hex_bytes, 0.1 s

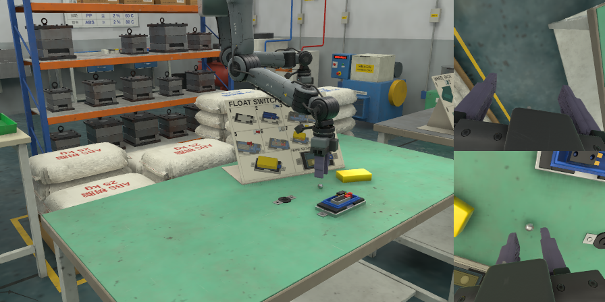R 298 463 1256, 0 100 0, -52 0 -85, 34. L 383 374 2067, 5 100 1, 12 0 -99, 94. Base. Camera 522, 0 29 96, 100 1 0

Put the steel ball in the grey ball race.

7F67FD808800800800A45800800800800800800000800800800
